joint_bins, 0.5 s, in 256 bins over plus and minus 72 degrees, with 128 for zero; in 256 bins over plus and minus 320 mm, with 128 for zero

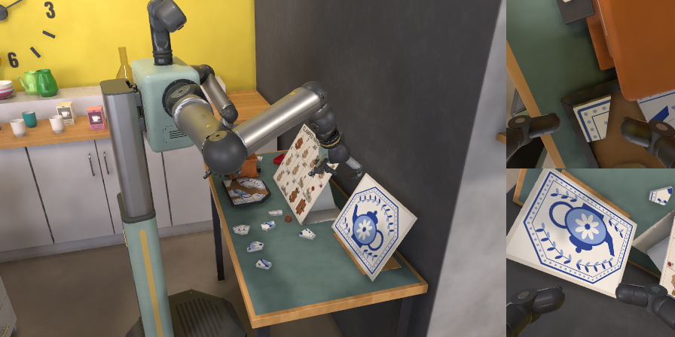R joints 115 97 -98 117 -78 3 -9, 466 -482 342, 45 14 -88, -47 88 -10, 41, tips 0 -30 130, 23 100 132, 0 28 131, -23 102 129. L joints 77 47 -118 127 -65 -32 -45, 322 223 45, 4 4 -100, 86 -51 1, 49, tips 0 34 131, 23 -100 131, 0 -33 132, -23 -100 132. Torso joints 832. Base. Camera -192 -1390 903, 33 83 -44, 92 -38 -3

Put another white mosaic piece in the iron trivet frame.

128 128 128 128 128 128 128 82 128 128 128 128 128 128 128 128 128 128 128 128 149 155 131 146 115 145 111 106 128 128 128 128 128 128 128 128 128 128 128 128 128 128 128 128
